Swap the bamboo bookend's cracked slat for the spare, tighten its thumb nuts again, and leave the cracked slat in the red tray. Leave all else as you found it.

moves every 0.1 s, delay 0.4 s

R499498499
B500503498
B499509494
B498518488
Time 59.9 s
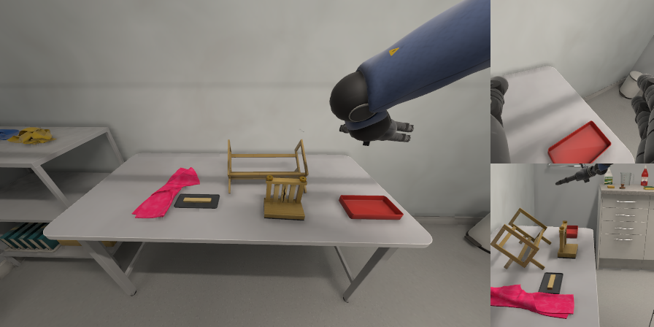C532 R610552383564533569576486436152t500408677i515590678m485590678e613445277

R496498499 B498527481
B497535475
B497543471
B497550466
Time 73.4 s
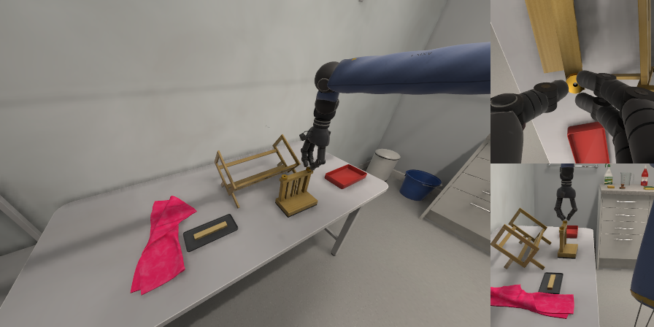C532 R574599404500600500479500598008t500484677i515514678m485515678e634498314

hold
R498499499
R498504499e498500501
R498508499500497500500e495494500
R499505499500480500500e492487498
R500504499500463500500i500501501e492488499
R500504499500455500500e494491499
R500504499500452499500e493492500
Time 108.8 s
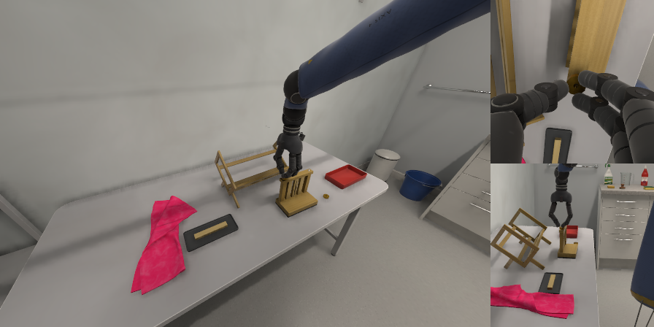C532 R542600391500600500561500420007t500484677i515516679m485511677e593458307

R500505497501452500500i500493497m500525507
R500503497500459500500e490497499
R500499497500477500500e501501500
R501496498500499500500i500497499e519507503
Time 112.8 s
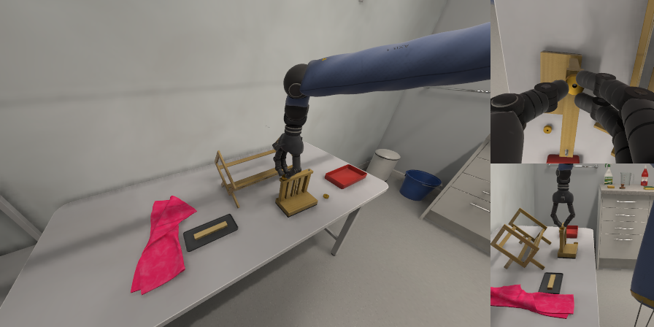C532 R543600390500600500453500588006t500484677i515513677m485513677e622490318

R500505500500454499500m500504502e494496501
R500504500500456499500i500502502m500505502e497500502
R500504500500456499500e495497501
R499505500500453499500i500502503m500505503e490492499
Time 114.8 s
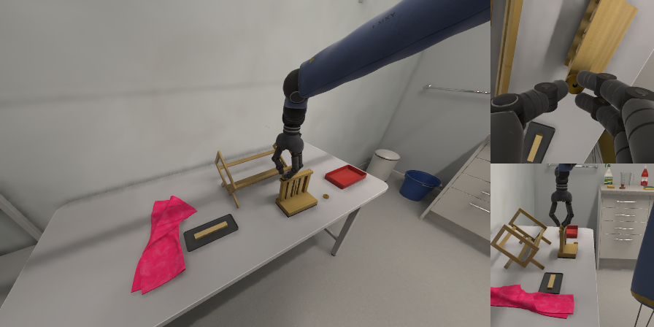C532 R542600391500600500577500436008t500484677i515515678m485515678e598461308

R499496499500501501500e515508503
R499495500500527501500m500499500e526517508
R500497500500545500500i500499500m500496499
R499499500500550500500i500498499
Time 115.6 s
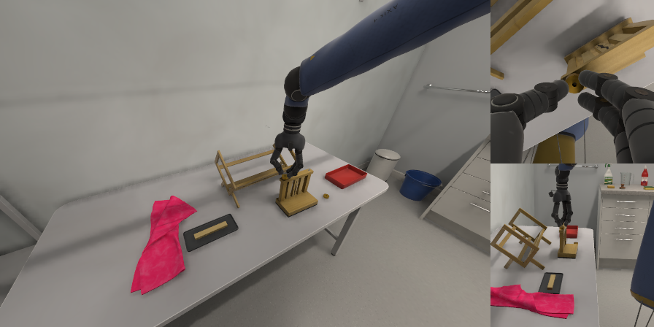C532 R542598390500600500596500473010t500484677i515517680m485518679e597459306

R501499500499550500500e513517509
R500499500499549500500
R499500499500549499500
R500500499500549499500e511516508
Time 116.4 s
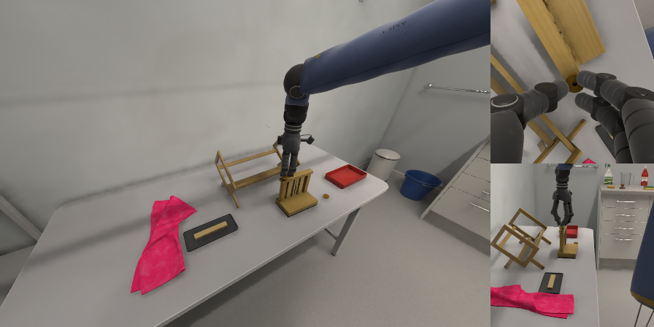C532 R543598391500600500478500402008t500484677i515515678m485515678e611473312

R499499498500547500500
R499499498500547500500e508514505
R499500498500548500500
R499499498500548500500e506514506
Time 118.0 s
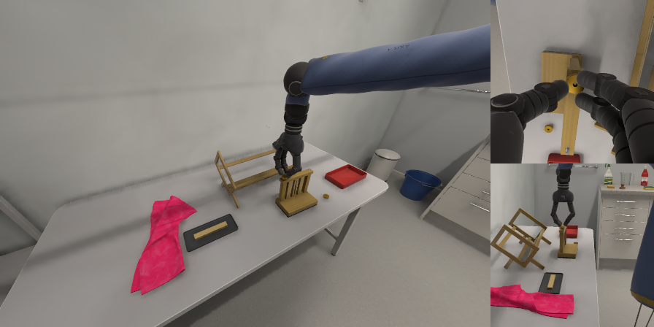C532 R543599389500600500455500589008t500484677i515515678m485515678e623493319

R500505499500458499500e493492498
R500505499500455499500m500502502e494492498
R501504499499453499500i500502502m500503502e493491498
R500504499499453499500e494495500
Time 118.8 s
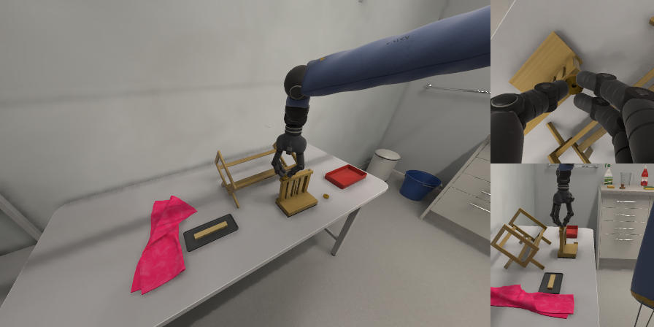C532 R543600390500600501405500531007t500484677i515514677m485513677e618482315

R498505500500452499500m500505503e489490499
R499505500501450499500i500503503e488489498
R499505500501450499500e488489497
R498506500501450499500i500503502m500505502e487489498
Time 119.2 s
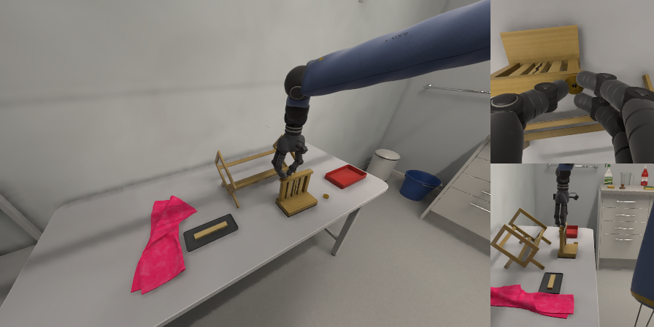C532 R543600391500600500407500464007t500484677i515514677m485513677e616479314

R498506499500449499500e486489498
R498506499500449500500e487489497
R498506499501450500500e487489496
R498506498501450500500i500503502e487489496
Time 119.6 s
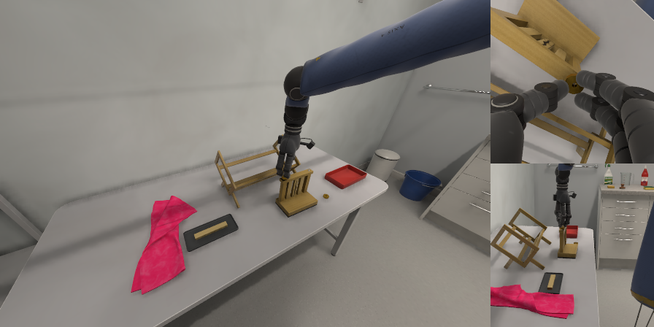C532 R543599391500600500456500410007t500484677i515514678m485514678e610473312

R498506498501449500500e486490496
R498506498501449500500e486489496
R498506498501450500500e486490496
R498506498501450500500i500504502e485490496
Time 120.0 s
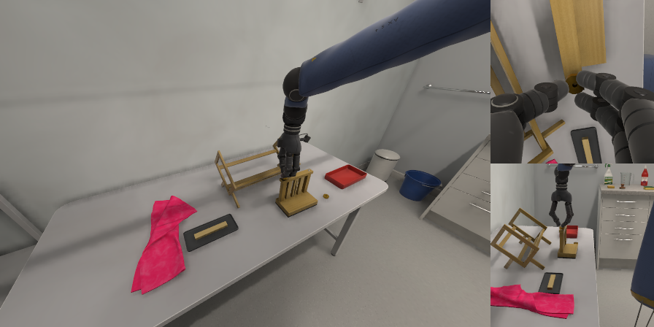C532 R542599391500600499530499405007t500484677i515514678m485515678e603466310

R498506498500449500500m500505502e485491496
R499505498500453501500e486492497
R499501498500471501500e497497498
R499496498500493501500i500504501m500505501e511505502
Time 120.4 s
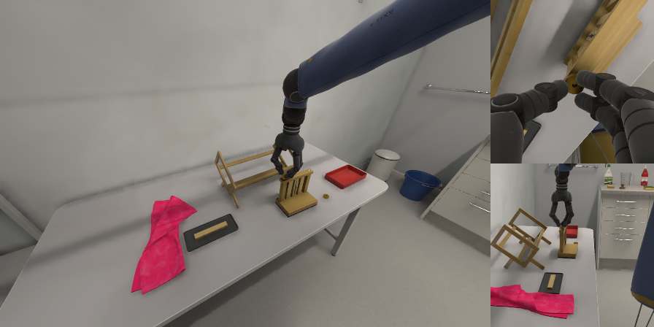C532 R542600391501600500588499452007t500484677i515514678m485514678e595459307

R499496500500519501500e523514507
R500497500500539500500i500500499m500499499e525518510
R499499499500548500500i500498499m500496499
R498498500500550500500i500497499
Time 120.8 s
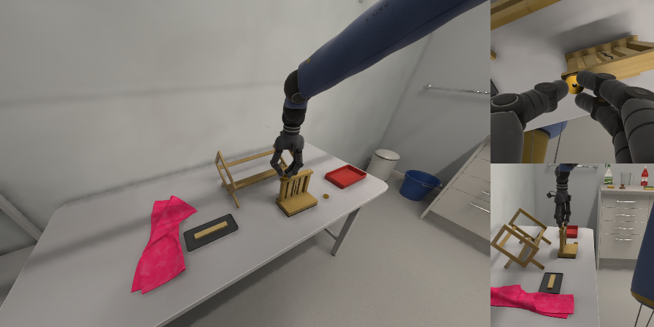C532 R542599390501600500599499512008t500484677i515515679m485515679e589454304

R499499501500549500500e514516509
R500499501500549500500
R499499500500549500500
R500499500500550500500e513517509
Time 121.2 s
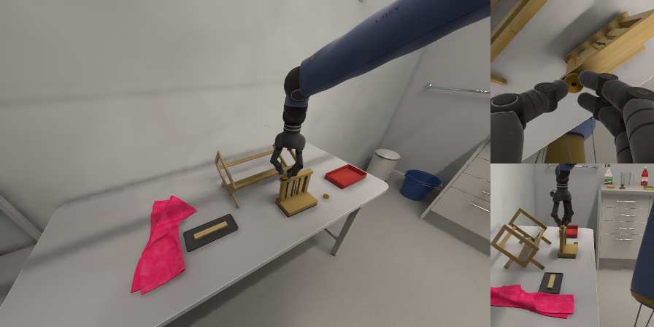C532 R542599390500600500593500464010t500484677i515517679m485517679e599461306

R500500499499550500500
R500499499499549500500
R500499499500549500500e510516508
R500500499500549500500
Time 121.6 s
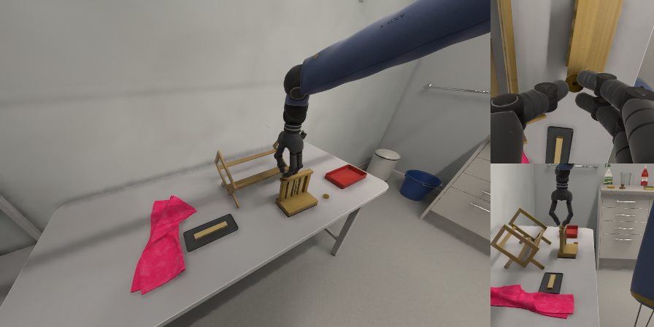C532 R542598391500600501543501410008t500484677i515515678m485515678e607467309

R499499498500548500500
R500499499499548500500e508515507
R500499498499547500500
R499499498500547500500
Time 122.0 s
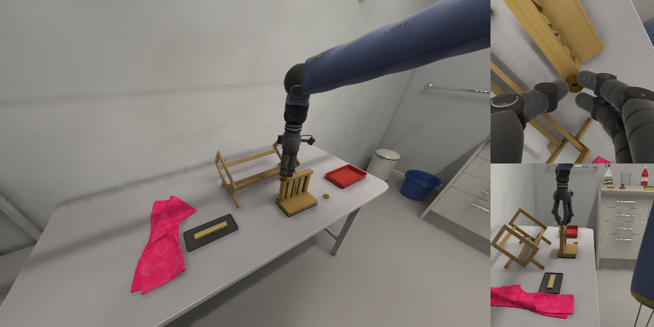C532 R543598391500600500468500405008t500484677i515515678m485515678e612474312

R499500498500548500500e507515507
R499499498499548500500
R499499498499547500500e506514506
R499499498500547500500
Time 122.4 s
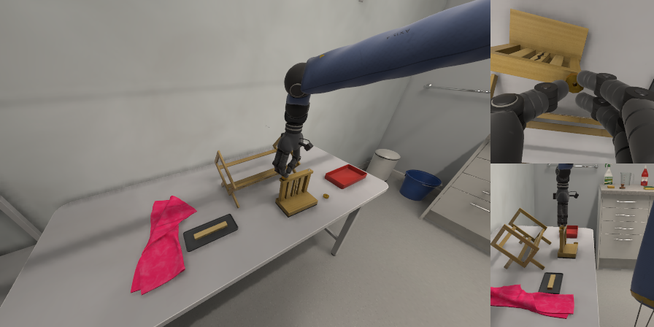C532 R543598390500600500413500451008t500484677i515515678m485515678e617480314

R498499498500547500500e505513506
R498500498500548500500
R497499498500548500500
R498499498499536500500e502510505
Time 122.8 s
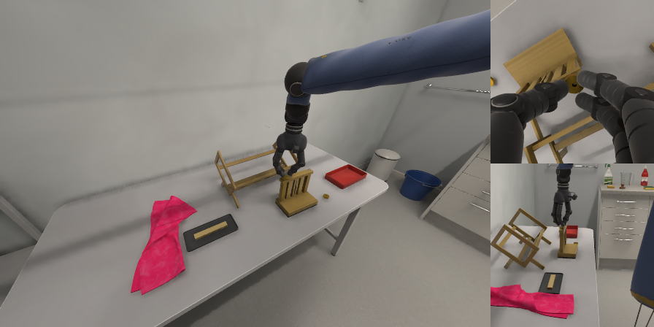C532 R543598390500600500402500522008t500484677i515515678m485515678e620486316

R499499500500517500500
hold
hold
hold
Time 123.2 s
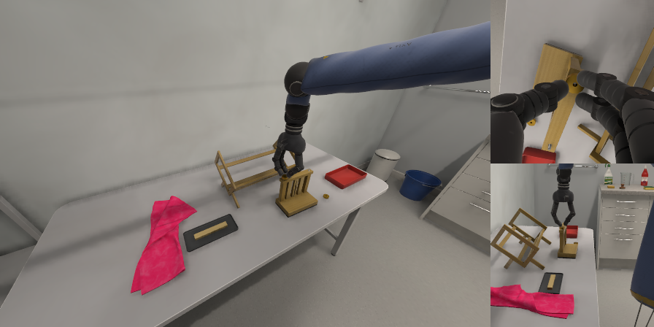C532 R543599389500600501442500582008t500484677i515515678m485515678e623492318

R498504499e498500501
R498508499499497500500e494495500
R499506499500482500500e491487497
R500505499500465499500e492488497
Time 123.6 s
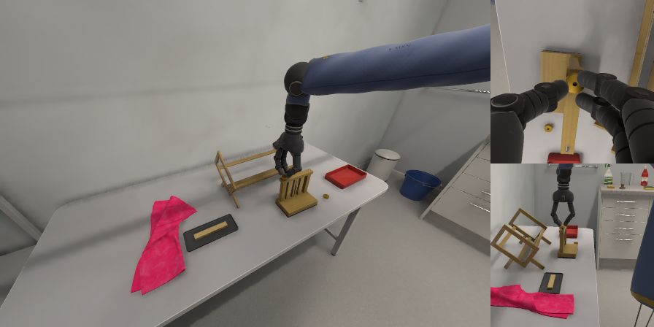C532 R543599389500600501455500589008t500484677i515515678m485515678e623492318

R500505498500457499500e493491498
R500505499499454499500e493492498
R500505499499452499500e492491499
R500505499499454499500i500501502e495496500
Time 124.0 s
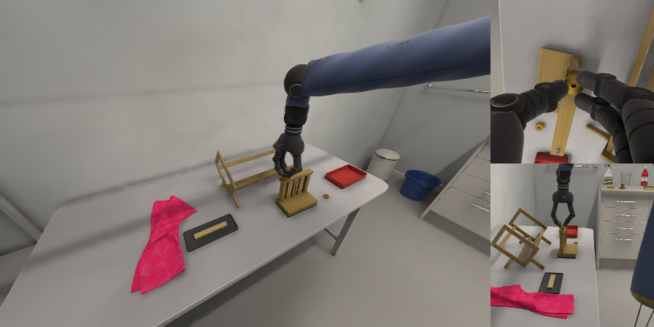C532 R543600390500600501439499579007t500484677i515514677m485514677e621488317

R500505499500457499500m500502502e497500502
R500505499500457499500i500502502m500503502e495497501
R500505500500455499500e491493500
R499505500500453499500e489491499
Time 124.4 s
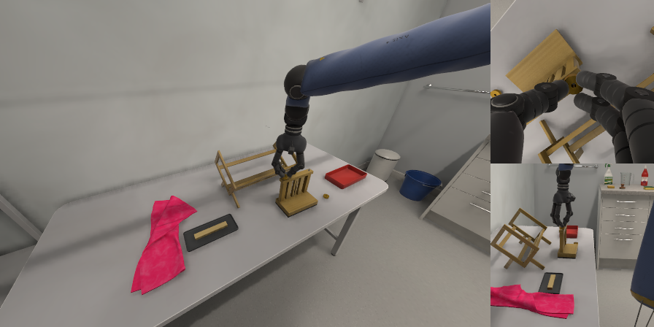C532 R543600390500600501402500522007t500484677i515514677m485513677e618482315

R499505500500452499500m500503502e488490499
R499505500500451499500i500502502m500504502e487489499
R499505500501451499500e487489498
R498505499501450499500i500502502m500505502e487489498
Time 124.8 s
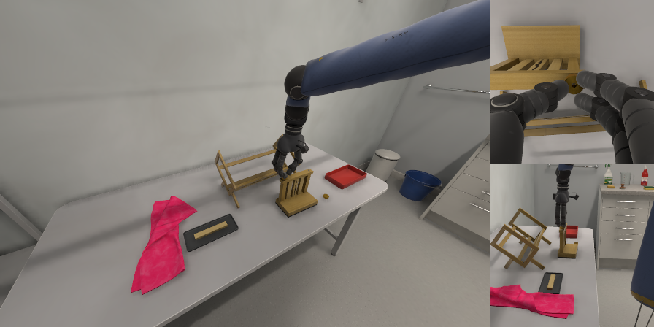C532 R543600391499600500410500456007t500484677i515514678m485513678e616479314

R498505499501449499500e486489498
R498505499501449499500e486489497
R498506499501449500500e486489497
R498506499500449500500m500505502e485489497
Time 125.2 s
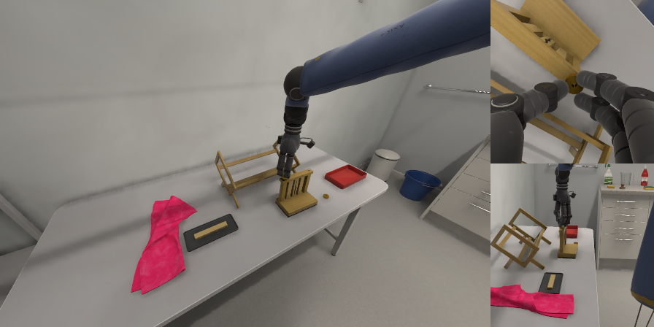C532 R543599391500600500463500407007t500484677i515514678m485513678e610473312

R498506498500449500500e485489497
R497506498501449500500e485489496
R498505498501449500500e486490496
R498505498501449500500i500502502m500505502e485491496
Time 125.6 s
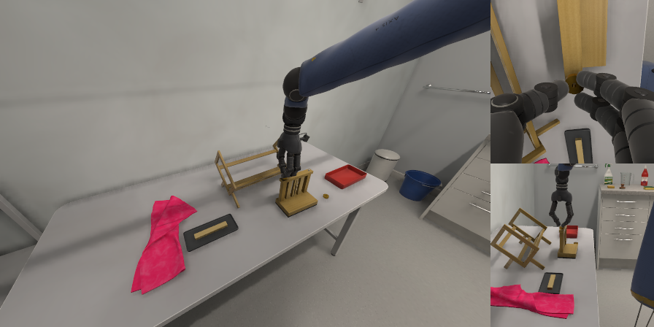C532 R542600391500600500538500408007t500484677i515514678m485514678e603466310

R498505497500449501500e485490496
R498505497500450501500m500505502e485491496
R499501498500466501500e494496498
R499497498e507503500
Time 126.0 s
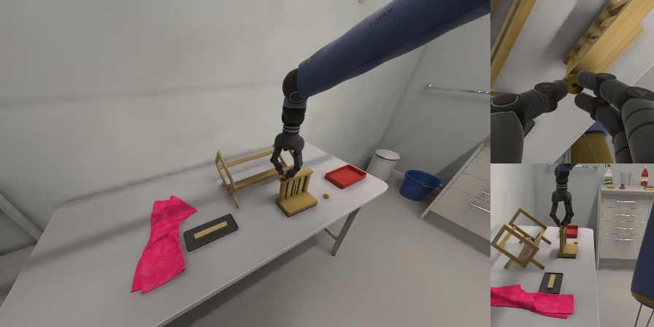C532 R542599391501600500592499460008t500484677i515514678m485514678e595459307

R499496499500514501500i500502501m500499500e521513506
R499496500500538500500i500500499m500497499e525518510
R499497500500548500500i500499499m500496499e522518511
R498499500500549500500m500497499
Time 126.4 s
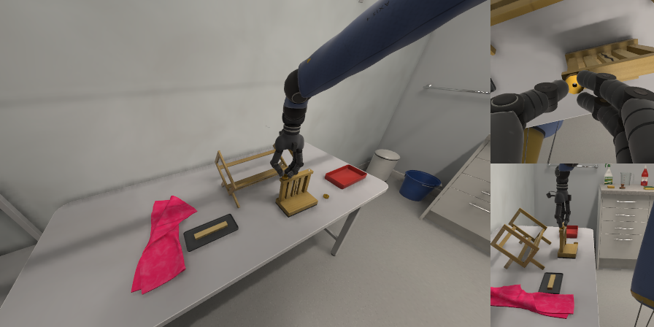C532 R542599390501600500599499517010t500484677i515515679m485518680e589454304

R498500500500550500500i500499499
R499499501500550500500e514517509
R500499501500550500500
R500499500500550500500
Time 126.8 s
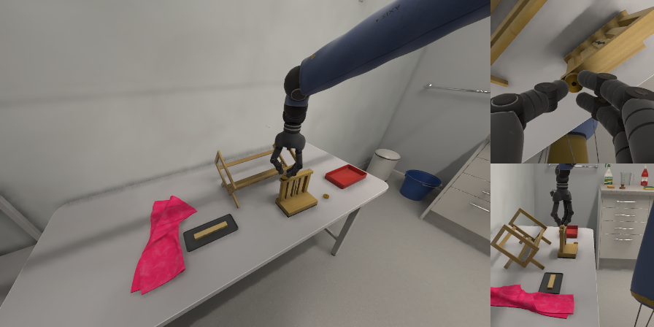C532 R542598390500600500593500462009t500484677i515515679m485516679e598460306

R501500499499550500500e512517509
R500499499499550500500
R499499499500550499500
R500499499500549499500e511516508
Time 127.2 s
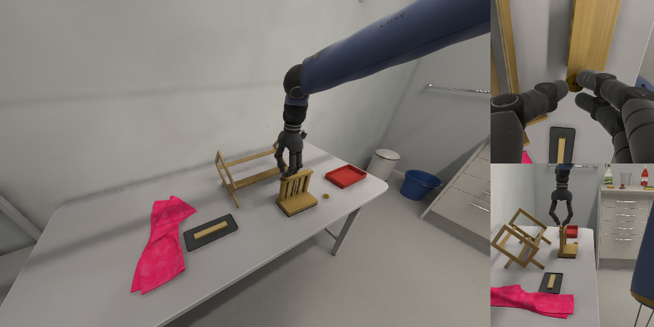C532 R542598391500600501540501408008t500484677i515514678m485515679e606466309

R500500499500549500500
R500499499500548500500e510515506
R500500498499548500500
R499499498499548500500e508514506
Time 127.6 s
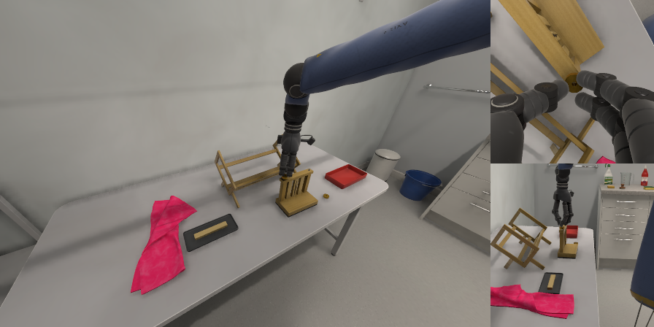C532 R543598391500600500465500406008t500484677i515514678m485515679e612473312

R499499498500548500500
R499498498500548500500
R499499498500548500500e507515506
R499500498500547500500
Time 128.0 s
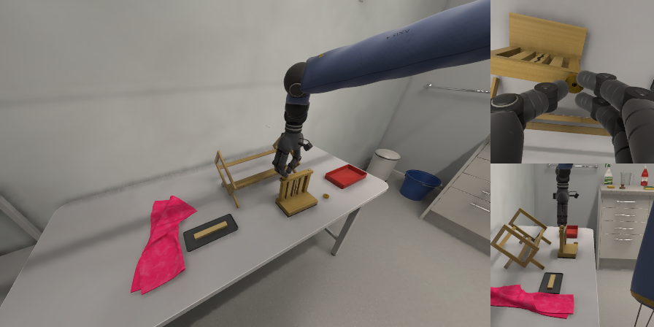C532 R543598390500600500411500455008t500484677i515514678m485515679e616480314

R498499498500547500500e505513506
R498499498499548500500
R497499498499548500500e504513506
R498500498500540500500
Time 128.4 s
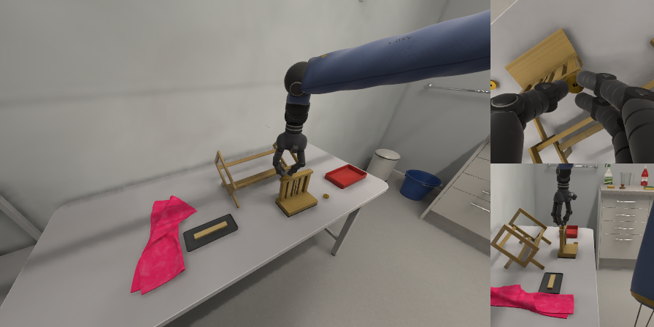C532 R543598390500600500404500527008t500484677i515514678m485515679e620486316

R498499499500521500500
R499498499500506500500
hold
R499499499
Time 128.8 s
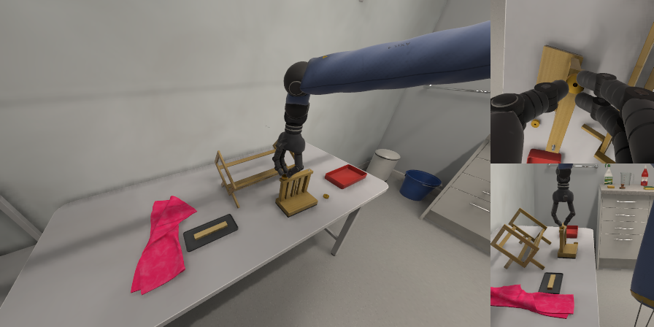C532 R543598389500600500445500583008t500484677i515514678m485515679e622491318

R499501499
R499506500e497499501
R499508500500493499500e493489498
R500506499500476499500e491485496
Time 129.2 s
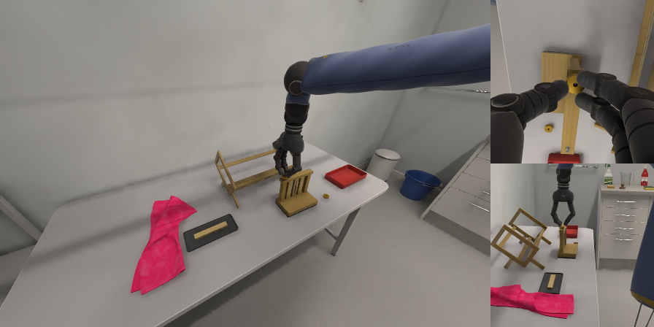C532 R543598389500600500455500589008t500484677i515514678m485515679e623492318

R500505499500462500500m500502501e493489496
R500505499499456500500i500501501e494491497
R500505499499453499500m500503502e493491499
R500505499500452499500i500501502m500504502e492491499
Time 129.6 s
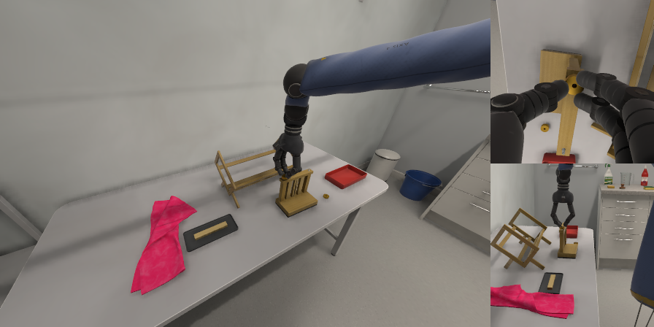C532 R543600390500600501447500585006t500484677i515514677m485513677e622490318

R500505500500454499500e496498500
R500505500500457499500i500502502m500505502
R500505500500456499500i500502502m500505502
R499505500500454499500
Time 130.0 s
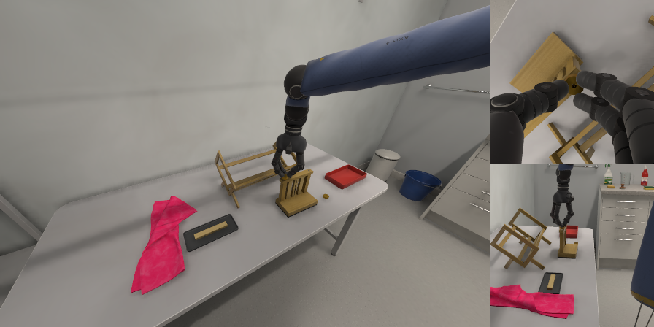C532 R543600390500600500406500533006t500484677i515514677m485512677e618483316

R499505500500452499500i500502503m500506503e488489499
R498505500500451499500i500503503e486487498
R498505500501451499500e487489498
R498505500501451499500m500506502e488490498
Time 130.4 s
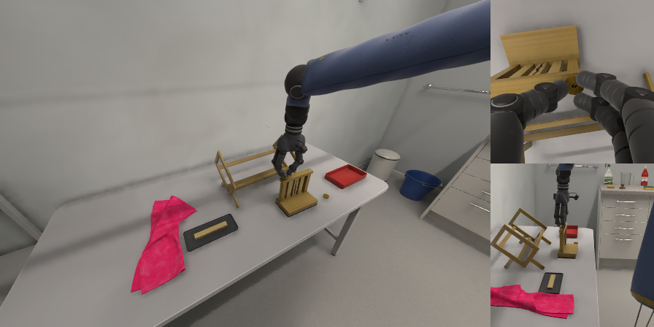C532 R543599391500600500406500466007t500484677i515514677m485513677e617480315

R498506500501450499500e487489498
R498506499501450500500i500504502m500506502e487489498
R497506499500450500500m500506502e487489497
R497506498500449500500e486490497
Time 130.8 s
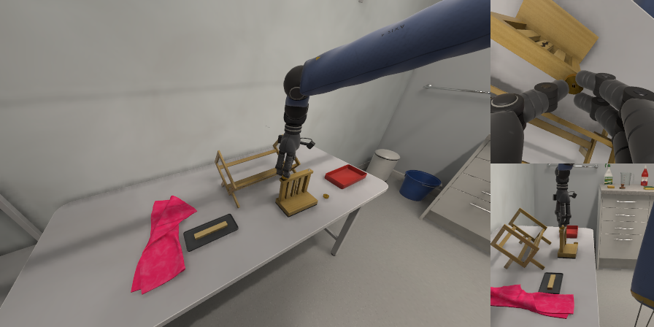C532 R543599391500600500453500412007t500484677i515514678m485513678e611474313

R497506498501449500500e487489496
R498506498501449500500e487489496
R498506497501448500500e486490496
R498506497500448500500e486490496
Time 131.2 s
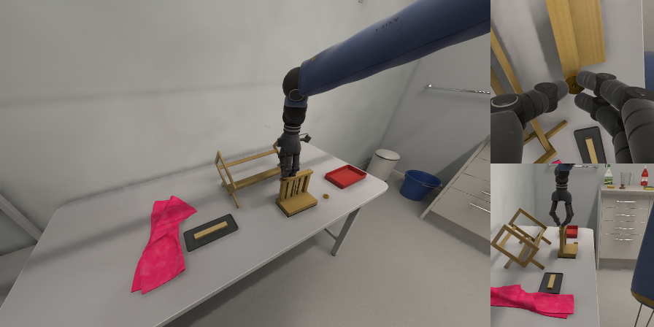C532 R542599391500600499526499404007t500484677i515515678m485514678e604467311

R498505497500448501500m500506503e485490496
R499505497500448501500e485490496
R499505497500452500500e485492496
R499500498500471500500e495497498
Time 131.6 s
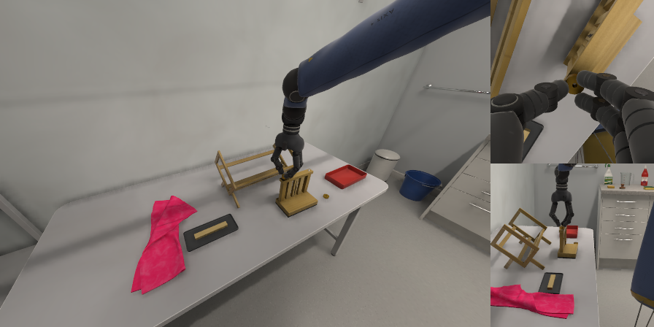C532 R542599391501600500586499449007t500484677i515514678m485514678e597460308

R499496498500490501500
R499496499e508503501
Ri500499499m500498499e505503502
Ri500498499m500495498
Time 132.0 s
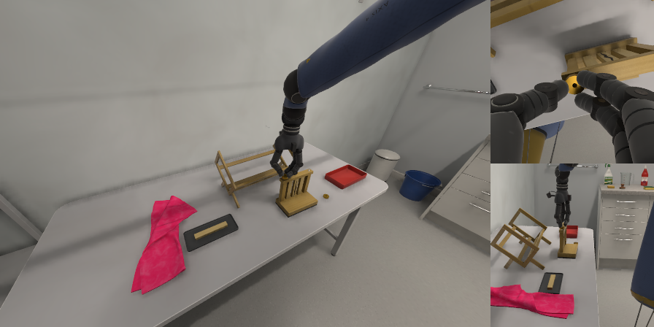C532 R542599390501600500598499518008t500484677i515515678m485514678e589454304

Ri500498499
R499499499500503500500t500496500i500502499m500501499e505506505
R500499500500521500500t500488500i500511499m500511499e516514509
R500499501500541500500
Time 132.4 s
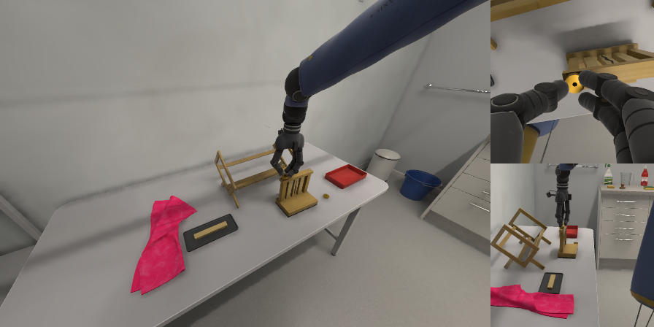C532 R542598390500600500598500522011t500484677i515516679m485518680e590454303

R499499501499549500500
R499499501499550500500
R499499500500550499500e515516510
R499499500500550499500
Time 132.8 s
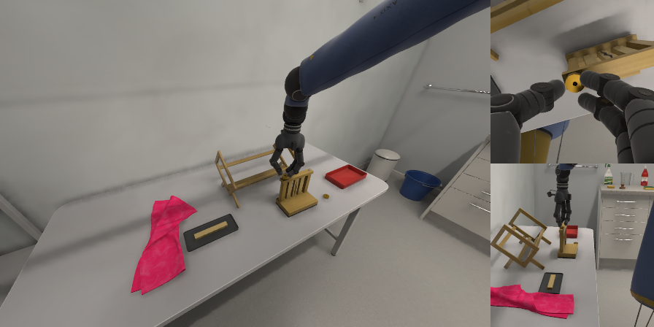C532 R542598390500600500600500499022t500477677i515521678m485521678e594456304

R499499500500551500500e514517509
R500500500500551500500
R500500499500550500500
R499499499500549500500e511516508
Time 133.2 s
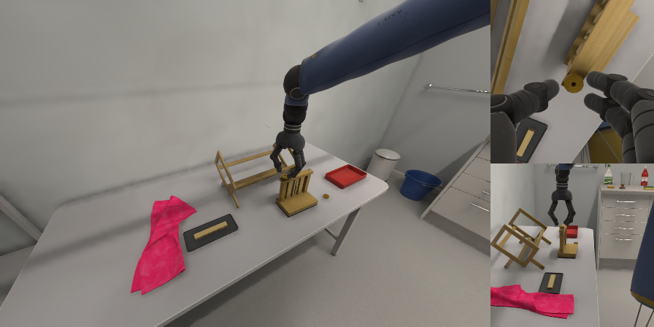C532 R542598390500600500571500430032t500472677i515527678m485527678e602463308

R500499499500549500500
R499499499500548500500
R500500499499548500500e508516508
R500499499499548499500
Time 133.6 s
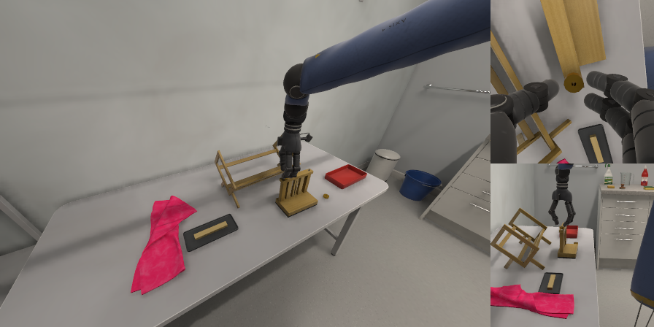C532 R542598391500600500501500400032t500472677i515527678m485527678e609470311

R499500498500548499500
R499502499500548500500e510517508
R499503498500549500500
R499503498500548500500e508517507
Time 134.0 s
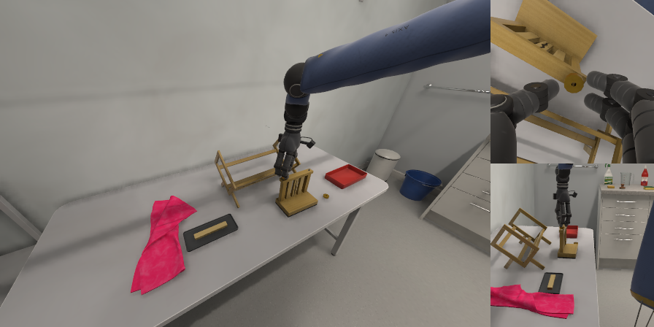C532 R543598391500600500433500426032t500472677i515527678m485527678e614476313

R499504498500548500500
R499502499500547500500e507516507
R499502498500546500500
R498502498500546500500e505515506
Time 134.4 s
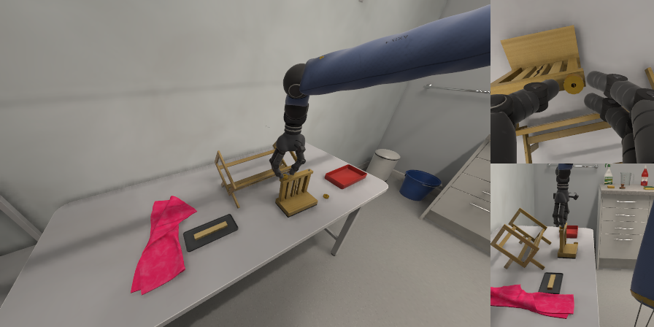C532 R543599390500600500400500491032t500472677i515527678m485527678e618483316

R497502498500546500500
R498501499500541500500e503511505
R498502499500523500500e500502502
R499503499t500507500i500494500m500494500
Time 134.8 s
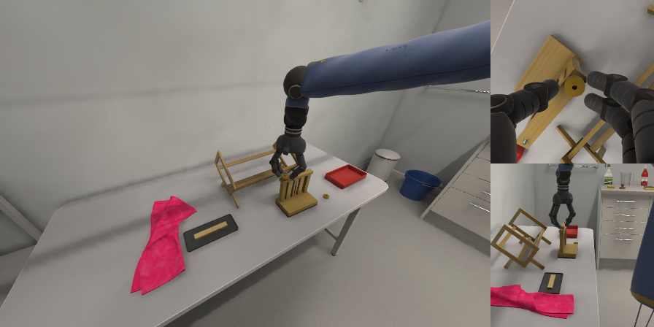C532 R543601390500600500419500559032t500472677i515527678m485527678e622490318

R499502499t500513500i500488500m500488500e498499500
Ri500488500m500488500
Rt500503500i500495500m500495500
Rt500504498i500499499m500499499
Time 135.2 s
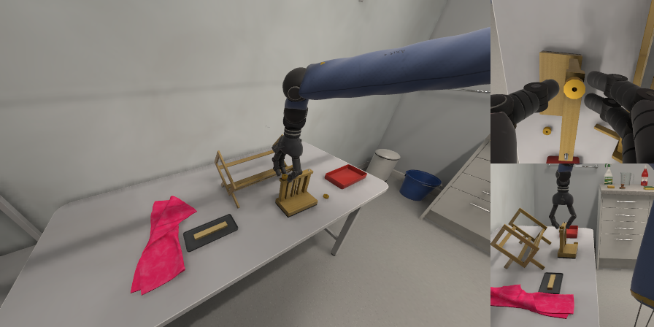C532 R542603389501600500455500589031t500472677i515527678m485527678e623493319

Rt500507497i500497498m500496498
Rt500510496i500494497m500494497
hold
R499498500500494500500
R499498500500476500500
R499498500500459500500e495491498
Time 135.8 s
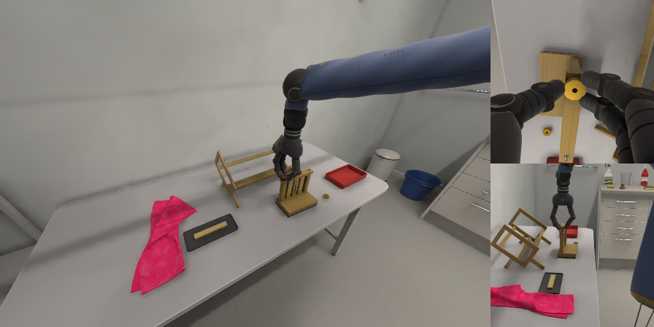C532 R543603389501600500454500589017t500480677i515520679m485520679e622492319

R499498500500453500500
R499498501500452500500e493488497
R499498501500451500500
R498498500501451500500
